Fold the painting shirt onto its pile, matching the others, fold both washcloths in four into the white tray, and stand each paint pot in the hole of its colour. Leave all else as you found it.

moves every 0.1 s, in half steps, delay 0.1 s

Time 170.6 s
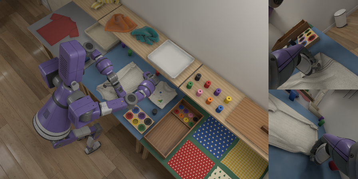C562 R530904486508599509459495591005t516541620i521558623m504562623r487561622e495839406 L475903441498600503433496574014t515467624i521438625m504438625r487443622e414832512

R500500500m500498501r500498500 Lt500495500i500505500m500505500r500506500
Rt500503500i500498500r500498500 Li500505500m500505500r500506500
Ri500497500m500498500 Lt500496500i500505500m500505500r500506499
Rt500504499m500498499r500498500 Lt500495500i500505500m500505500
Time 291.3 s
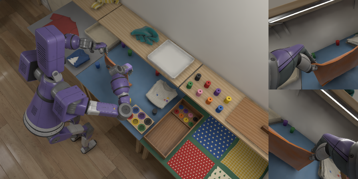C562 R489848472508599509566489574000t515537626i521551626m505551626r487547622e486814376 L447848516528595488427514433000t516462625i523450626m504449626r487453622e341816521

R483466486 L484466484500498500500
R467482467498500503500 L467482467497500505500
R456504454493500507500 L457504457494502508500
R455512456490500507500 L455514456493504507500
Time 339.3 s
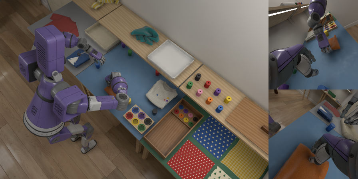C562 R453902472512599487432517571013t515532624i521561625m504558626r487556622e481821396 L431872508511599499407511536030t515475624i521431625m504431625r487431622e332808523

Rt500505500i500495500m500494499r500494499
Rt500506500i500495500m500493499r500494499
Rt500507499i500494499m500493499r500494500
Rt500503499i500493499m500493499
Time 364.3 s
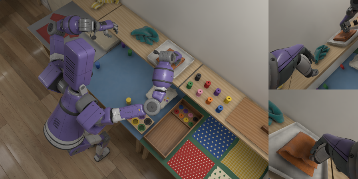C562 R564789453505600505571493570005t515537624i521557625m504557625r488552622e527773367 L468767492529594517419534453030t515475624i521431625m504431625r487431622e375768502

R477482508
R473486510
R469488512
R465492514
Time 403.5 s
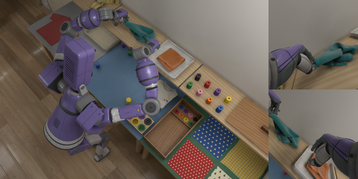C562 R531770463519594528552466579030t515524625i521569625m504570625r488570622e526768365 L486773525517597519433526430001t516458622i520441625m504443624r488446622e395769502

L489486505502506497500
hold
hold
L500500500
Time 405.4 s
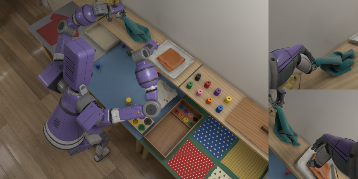C562 R527770461518593531547464581040t515519625i521574625m504575625r487574622e526769362 L482759523523595522430532436001t516458622i520441625m504443624r488446622e392765501

R478506487504490498500 L487452476504506498500
R476506485504490498500 L488452472503506495500e491476491
R474508484506490499500 L486454468503506495500
R474510484506490499500 L484456467503506495500
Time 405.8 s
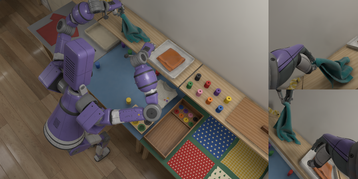C562 R522772458517592535541461583040t515519625i521574625m504575625r487575622e527772357 L479748517527593523428536441001t517458622i520441625m504444624r488446622e391760499

R474512484504488498500 L482456463503506495500
R473510483504488498500e501508471 L483462461502506497500
R470512484504488498500e500506473 L483466458502504497500
R470514484506488499500 L480472459502504497500
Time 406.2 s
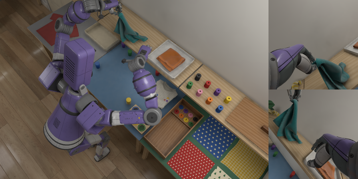C562 R517774455516591539534458584040t515519625i521574625m504575625r487575622e527774353 L476741511531592524427539444001t517458622i520441625m504444624r488446622e390757498

R470514486506488499500 L479476458502504497500
R470516486506488499500 L474480457502504497500
R468518487506488499500 L475482455
R465518487506486499500 L474484454501504498500
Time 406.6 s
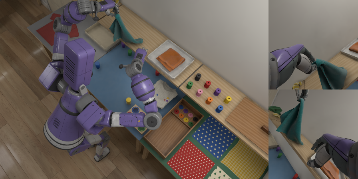C562 R510776452513589544527454585040t515519625i521574625m504575625r487575622e527776348 L472735502534591525426542447001t517458622i520441625m504444624r488446622e388755497

R465520487506486499500 L473486451501504498500
R470518491503488500500 L475492460501502498500e482488494
R477514494503492500500 L480494469501502498500
R488506496 L488498482
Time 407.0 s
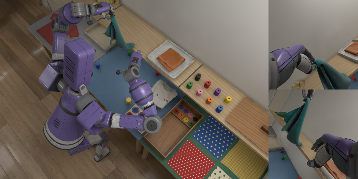C562 R503781450510587548518451585040t515519625i521574625m504575625r487575622e527780344 L466732492536590525426544449001t517458622i520441625m504444624r488447622e384752496

R496504499
hold
hold
hold
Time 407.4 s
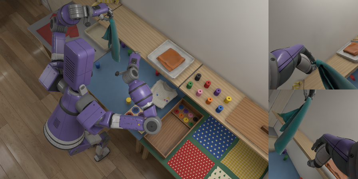C562 R502781450509587549517450585040t515519625i521574625m504575625r487575622e527780343 L465732491536590525426544449001t517458622i520441625m504444624r488446622e384752496

hold
hold
hold
hold
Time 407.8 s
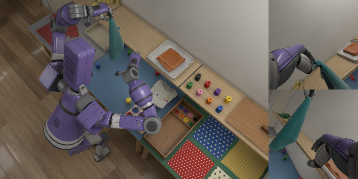C562 R502781450509587549517450585040t515519625i521574625m504575625r487575622e527780343 L465732491536590525426544449001t517458622i520441625m504444624r488446622e384752496

hold
hold
hold
hold
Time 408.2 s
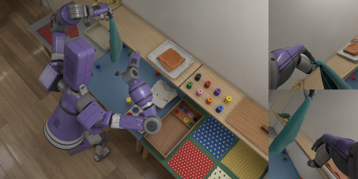C562 R502781450509587549517450585040t515519625i521574625m504575625r487575622e527780344 L465732491536590525426544449001t517458622i520441625m504444624r488446622e384752496

hold
hold
hold
hold
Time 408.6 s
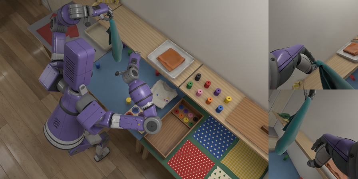C562 R502781450509587549517450585040t515519625i521574625m504575625r487575622e527780344 L465732491536590525426544449001t517458622i520441625m504444624r488446622e384752496

hold
hold
hold
hold
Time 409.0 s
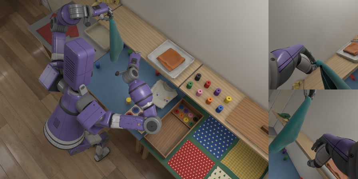C562 R502781450509587549517450585040t515519625i521574625m504575625r487575622e527780344 L465732491536590525426544449001t517458622i520441625m504444624r488446622e384752496

hold
hold
hold
hold
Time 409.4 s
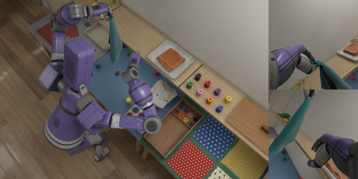C562 R502781450509587549517450585040t515519625i521574625m504575625r487575622e527780344 L465732491536590525426544449001t517458622i520441625m504444624r488446622e384752496

hold
hold
hold
hold
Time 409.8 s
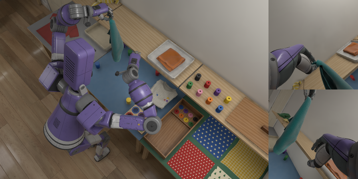C562 R502781450509587549517450585040t515519625i521574625m504575625r487575622e527780344 L465732491536590525426544449001t517458622i520441625m504444624r488446622e384752496

hold
hold
hold
hold
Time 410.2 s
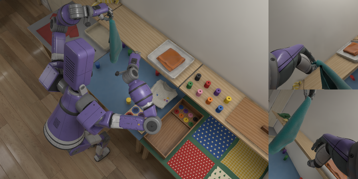C562 R502781450509587549517450585040t515519625i521574625m504575625r487575622e527780344 L465732491536590525426544449001t517458622i520441625m504444624r488446622e384752496

hold
hold
hold
hold
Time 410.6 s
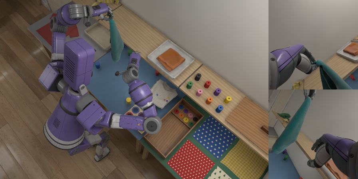C562 R502781450509587549517450585040t515519625i521574625m504575625r487575622e527780344 L465732491536590525426544449001t517458622i520441625m504444624r488446622e384752496

hold
hold
hold
hold
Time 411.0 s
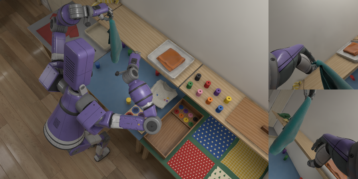C562 R502781450509587549517450585040t515519625i521574625m504575625r487575622e527780344 L465732491536590525426544449001t517458622i520441625m504444624r488446622e384752496

hold
hold
hold
hold
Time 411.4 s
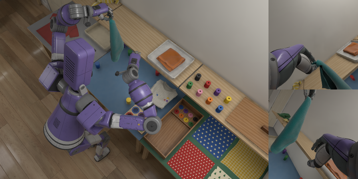C562 R502781450509587549517450585040t515519625i521574625m504575625r487575622e527780344 L465732491536590525426544449001t517458622i520441625m504444624r488446622e384752496

hold
hold
hold
hold
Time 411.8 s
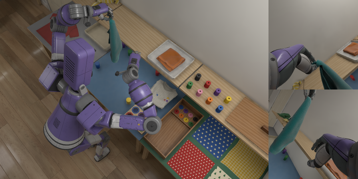C562 R502781450509587549517450585040t515519625i521574625m504575625r487575622e527780344 L465732491536590525426544449001t517458622i520441625m504444624r488446622e384752496

hold
hold
hold
hold
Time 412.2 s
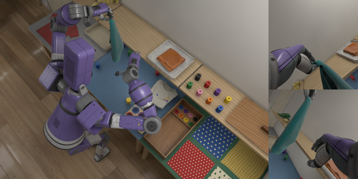C562 R502781450509587549517450585040t515519625i521574625m504575625r487575622e527780344 L465732491536590525426544449001t517458622i520441625m504444624r488446622e384752496

hold
hold
hold
hold
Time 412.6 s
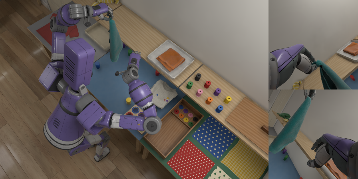C562 R502781450509587549517450585040t515519625i521574625m504575625r487575622e527780344 L465732491536590525426544449001t517458622i520441625m504444624r488446622e384752496

hold
hold
hold
hold
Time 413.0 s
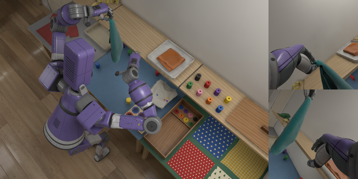C562 R502781450509587549517450585040t515519625i521574625m504575625r487575622e527780344 L465732491536590525426544449001t517458622i520441625m504444624r488446622e384752496

hold
hold
hold
hold
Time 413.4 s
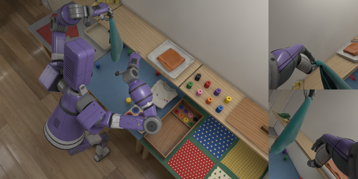C562 R502781450509587549517450585040t515519625i521574625m504575625r487575622e527780344 L465732491536590525426544449001t517458622i520441625m504444624r488446622e384752496

hold
hold
hold
hold
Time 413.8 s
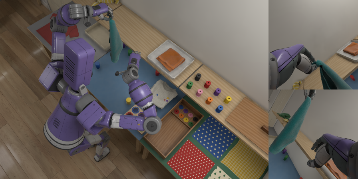C562 R502781450509587549517450585040t515519625i521574625m504575625r487575622e527780344 L465732491536590525426544449001t517458622i520441625m504444624r488446622e384752496

hold
hold
hold
hold
